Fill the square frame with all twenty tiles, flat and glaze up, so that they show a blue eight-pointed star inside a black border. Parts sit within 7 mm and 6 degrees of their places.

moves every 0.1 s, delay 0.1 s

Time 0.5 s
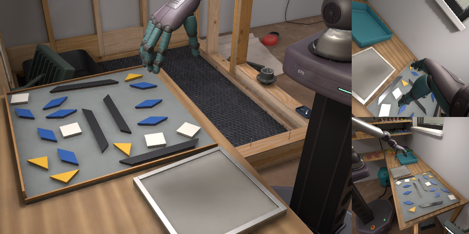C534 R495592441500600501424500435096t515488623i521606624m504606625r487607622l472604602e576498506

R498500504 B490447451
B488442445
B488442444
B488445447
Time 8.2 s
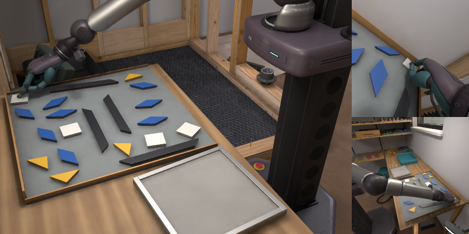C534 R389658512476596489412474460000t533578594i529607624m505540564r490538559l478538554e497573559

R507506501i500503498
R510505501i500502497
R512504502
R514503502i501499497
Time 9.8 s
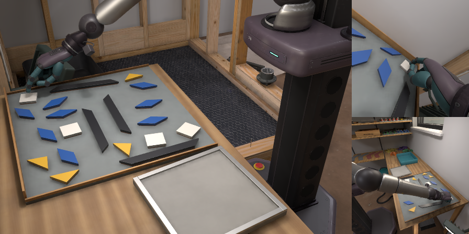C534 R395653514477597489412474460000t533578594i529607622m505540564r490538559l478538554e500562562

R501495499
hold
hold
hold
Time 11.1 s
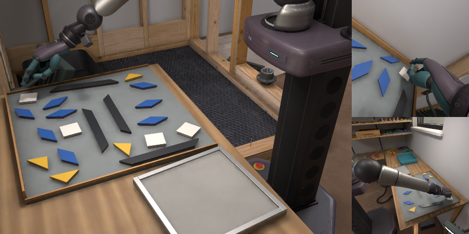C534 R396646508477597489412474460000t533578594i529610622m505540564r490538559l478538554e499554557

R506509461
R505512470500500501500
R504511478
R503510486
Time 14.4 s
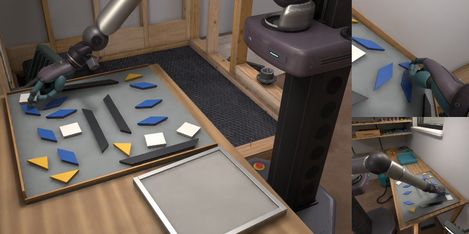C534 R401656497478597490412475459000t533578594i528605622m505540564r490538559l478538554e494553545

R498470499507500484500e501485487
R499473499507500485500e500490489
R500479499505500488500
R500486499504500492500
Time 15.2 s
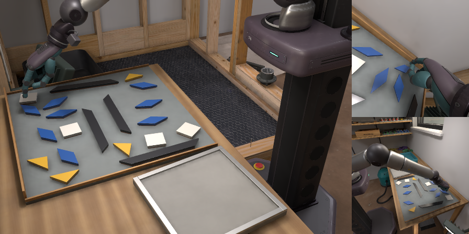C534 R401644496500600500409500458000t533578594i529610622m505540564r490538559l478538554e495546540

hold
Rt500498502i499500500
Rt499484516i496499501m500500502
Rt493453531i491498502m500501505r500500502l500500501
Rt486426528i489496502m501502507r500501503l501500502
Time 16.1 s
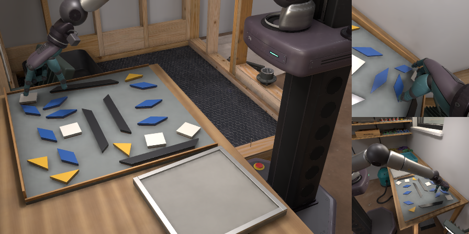C534 R401644496500600500409500458065t517494625i516606624m507542572r490539564l479538558e495546539

Rt499496499r500501501l500500501
Rt499515501i499489502r500501501
R499499499500499500500
R497499497i500486501
R494499495500498500500t500509500i500489500
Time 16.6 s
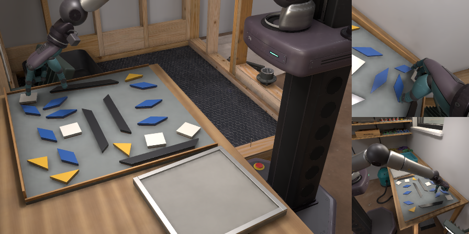C534 R401644496500600500410500457052t515502625i515595626m506544574r490540566l478539559e495547540

R492499493500497500500t500511500i500490500
R489499492500495500500t500513500i500490500
R488499491500495500500i500490500
R487499490500495501500t501507499i501492499m500500499r500500499l500501500
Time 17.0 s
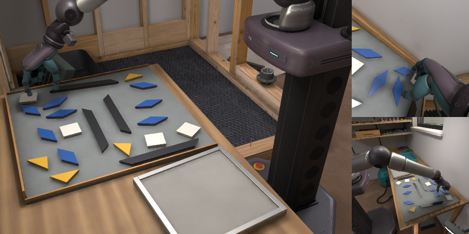C534 R398644494500600500411500455036t515513625i515584626m506544574r490540566l478539559e494550539

R487499490500495501500t500501500i500496500m500499500r500500501
R487499489500495500500t501508499i501489499m500500499r500500499
R487500490500495500500t501519496i502478496m500500497r500500497l501500497
R488501491500495500500t500499500i500501500m500500501r500500501l501500500
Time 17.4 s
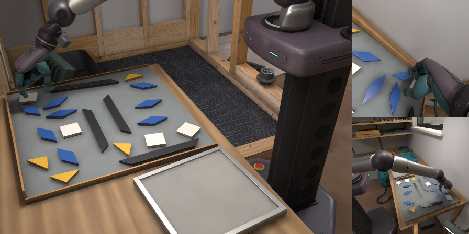C534 R393644491500600500414500449021t516521624i516572625m506543574r490540565l478539559e491557537

R490503493500496500500i499509501r500500501
R492504493500497500500m500500502l500500502
R494505494500497500500
R495504496t500498500
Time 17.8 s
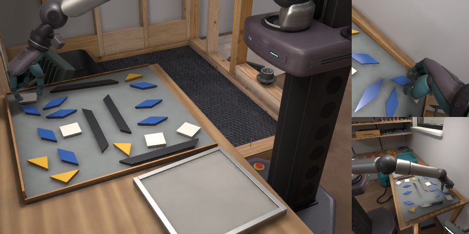C534 R390645489500600500416500446024t515520624i515575625m506543574r490540566l479539559e490562534

R497504497
hold
R500502499
hold
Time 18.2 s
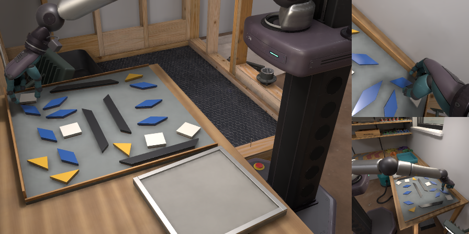C534 R389646487501600500417501444027t515518624i515576626m506543574r490540566l479539560e489565533

hold
hold
hold
R501503500
R501507501
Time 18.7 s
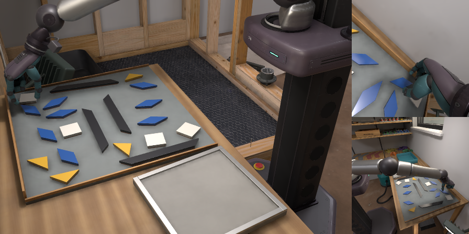C534 R388647487500600500417500444027t515518624i515576626m506543574r490540566l479539560e489565532

R501513501
R501517501
R502519500
R502518500
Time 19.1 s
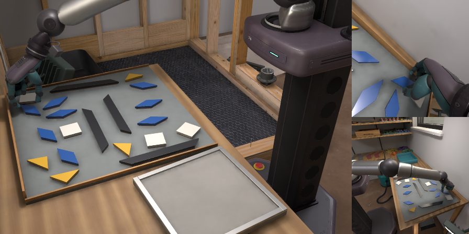C534 R389652488501600500417501444027t515518624i515576626m506543574r490540566l479539560e488569532

R501514500500500501500
R501509500
R501506500
R501502500
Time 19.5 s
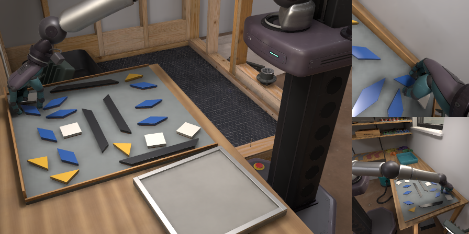C534 R388655488500600500417500444027t515518624i515576625m506543574r490540566l479539560e488571532

hold
hold
Rt500510500i500490500
Rt500505500i500496500m500500499l500500499
Rt500506499i500494499m500500497r500500497l500500497
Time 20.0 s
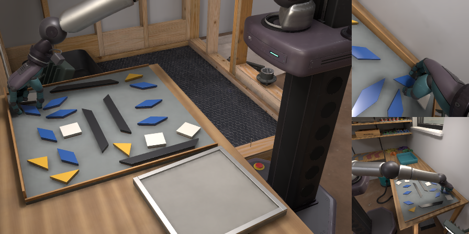C534 R388655487499600500417499444020t515523624i515572626m506543574r490540566l479539559e488571532

Rt500505499i500494499
R502499501m500500497r500500497
R502495500m500500497r500500497l501501498
R503489500i501495499m500500497
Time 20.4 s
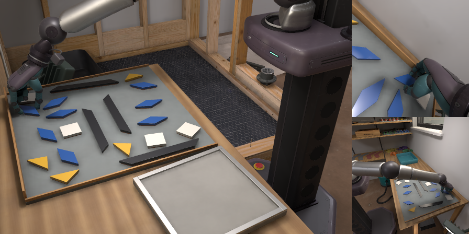C534 R388655487500600500417500444018t515524624i515571625m506543571r490540563l478539557e488571532

R503480499i501494499m500500497r500501498l500501498
R508473495500499500500
R516471488500497500500
R528474479500495500500
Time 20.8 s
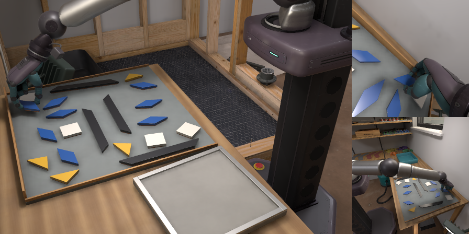C534 R390649486500600500417500444018t515524624i515570625m506543567r490541560l478541554e489565533

R540480469500492500500
R550487462500491500500
R556493458500490500500e510465501
R559496455500489499500
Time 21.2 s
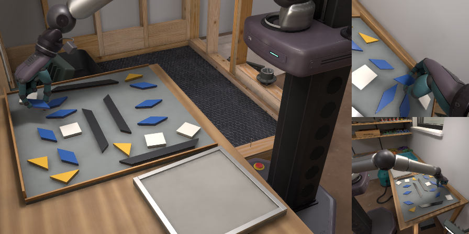C534 R401644478499600500422500438018t515524624i515570625m506543567r490541560l478541554e491555534

R560498454500489499500
R560499453500489499500
R561499454500489500500
R561499454500489500500
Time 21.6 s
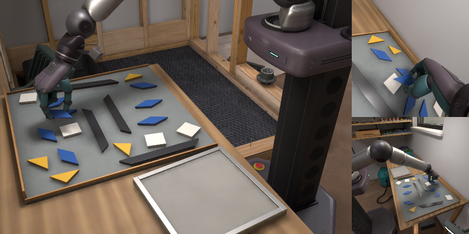C534 R420644463500600500430500429018t515524624i515570625m506543567r490541560l478541554e494545532

R561499454500489500500
R561500454500489499500
R560500454500489499500
R560500454500489499500
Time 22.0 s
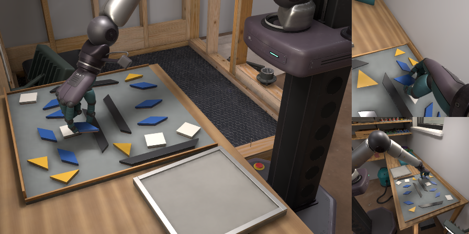C534 R441644447500600501440500420018t515524624i515570625m506543567r490541560l478541554e498534522

R560499454499489500500
R560499454499489500500
R560499454500489500500
R560499454500489500500
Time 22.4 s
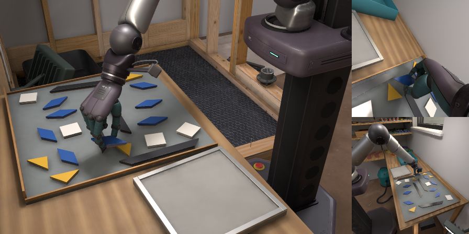C534 R457644434500600500448500414018t515524624i515570625m506543567r490541560l478541554e501530514

R560499454500488500500
R560499455500489500500
R559499455500489500500
R557501457500490500500
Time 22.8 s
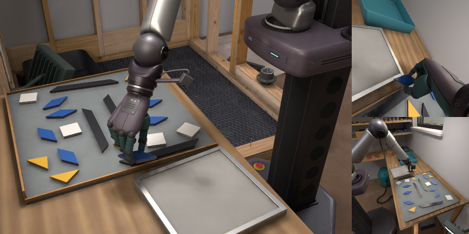C534 R475644420500600500459500409018t515524624i515570625m506543567r490541560l478541554e507525500

R553503460500490500500
R547504465500491500500
R540505470499492500500
R532507476499494500500
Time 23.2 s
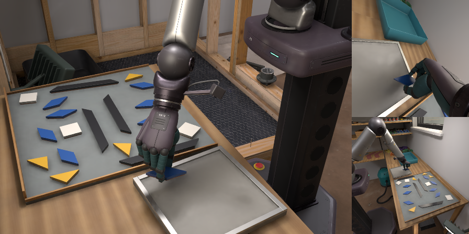C534 R492645408500600500469500405018t515524624i515570625m506543567r490541560l478541554e513523487

R525507483500496500500
R517506488500497500500
R510505493
hold
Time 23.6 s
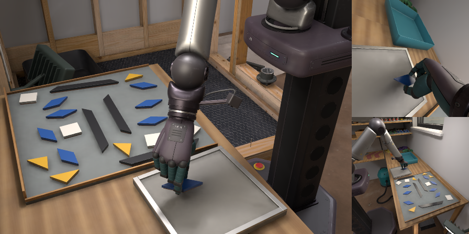C534 R499647402500600500473500404018t515524624i515570625m506543567r490541560l478541554e517524480

hold
R502500501
Rt501505499i500496499
hold
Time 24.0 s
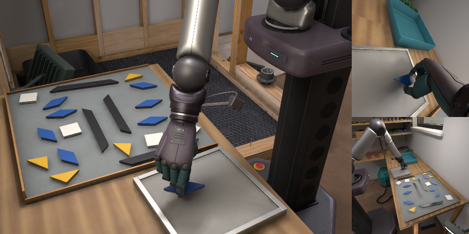C534 R500648401500600500474500403018t515524624i515570625m506543567r490541560l478541554e517524478

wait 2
R500499501
hold
R499499502
hold
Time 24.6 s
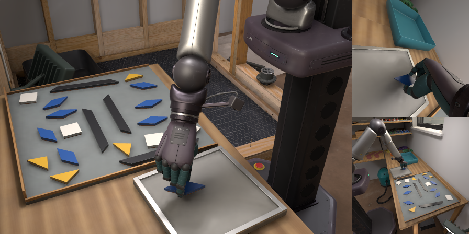C534 R500648401500600500474500403017t516524624i515570625m506543567r490541560l478541554e518524478

hold
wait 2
R500503502
R500506503501500501500
R500509502
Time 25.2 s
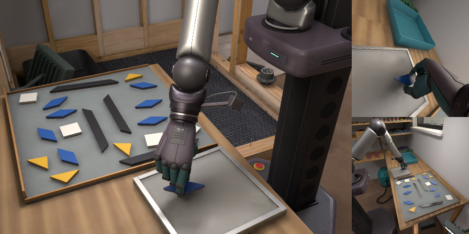C534 R500648401500600500474500403017t516524624i515570625m506543567r490541560l478541554e517525478

R501510502
R501509501
R501507501
R502504501
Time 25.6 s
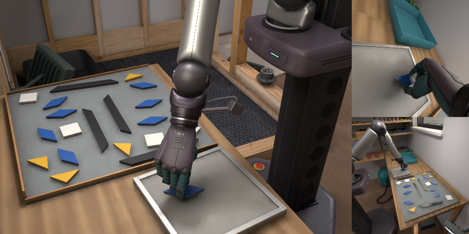C534 R500652402499600501474501403017t516524624i515570625m506543567r490541560l478541554e518526476

R503503500
Rt499504499i501495499
R503500501
hold
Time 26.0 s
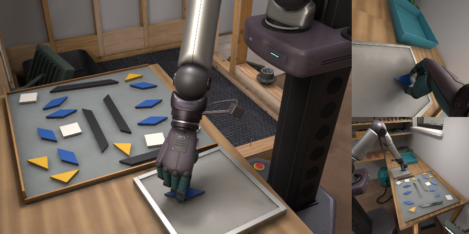C534 R500653402499600501474501403017t516524624i515570625m506543567r490541560l478541554e518527475

R501499501
hold
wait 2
Ri500497500
Rt500501500i500499500
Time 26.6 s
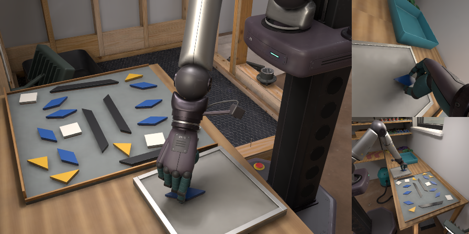C534 R501653401499600501474501403018t515524624i515570625m506543567r490541560l478541554e518527474

Rt500499500i500501500
Rt500496500i500503500
Rt500495500i500504500
hold
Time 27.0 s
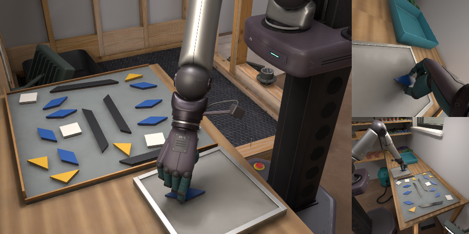C534 R501653401499600501474501403020t514522624i515572625m506543567r490541560l478541554e518527474

Ri500502500m500500503r500500502l500500502
Ri500501500m500500505l501498503
Ri500501500m500500505l500499504
R501496501t501499500i500501500m500500504r500500502l501499503
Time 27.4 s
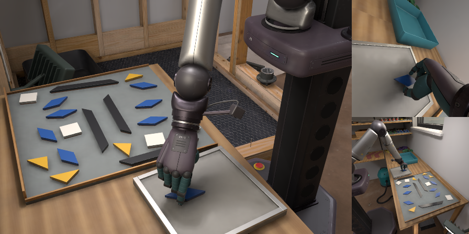C534 R501653401499600501474501403025t514519624i515575625m506543571r490541562l479539557e518527474

R501492502l500500502
R500487503r500500502
R499482506r500500502
R497479514
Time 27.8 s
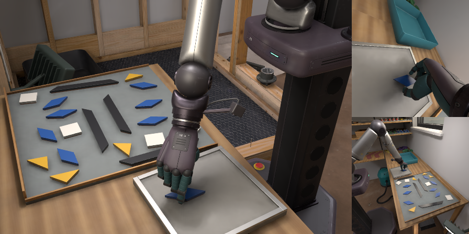C534 R501651402499600501474501403026t515518624i515576625m506543574r490541564l479539559e519525476

R494479525500501500500r500499501
R490483541500502500500r500499501
R487488554
R484493564500502500500
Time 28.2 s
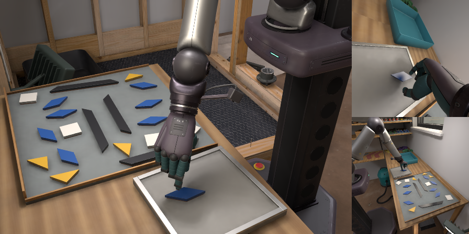C534 R498645410499600501473501404026t515518624i515576625m506543574r490540566l479539559e517519486

R483496569499503499500
R483498571m500500501
R483499572500503499500
R483499572500503500500
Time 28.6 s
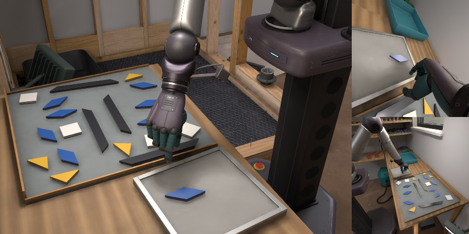C534 R493644431499600501470500405026t515518624i515576625m506543574r491540566l479539559e511518506

R483499572500503500500
R483499572500503500500
R482499572500503500500
R482500572500503500500
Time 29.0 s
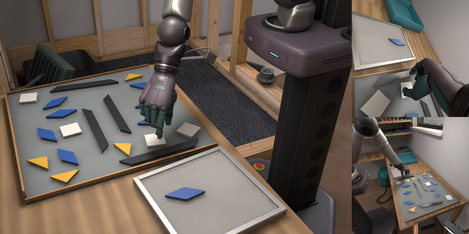C534 R487644453499600501467501406026t515518624i515576625m506543575r491540566l479539559e509520530

R482499572500503500500
R482499572500503500500e521540604
R482499573500503500500e530546602
R481499573499503500500e538549594
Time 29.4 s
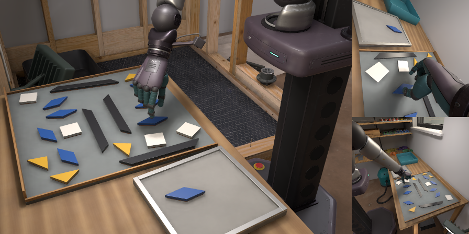C534 R481644475500600501465501406026t515518624i515576625m506543575r491540566l479539559e514530561

R481499573500503500500e544547582
R482500572500503500500e546544569
R483500570500503500500
R485502566500503500500
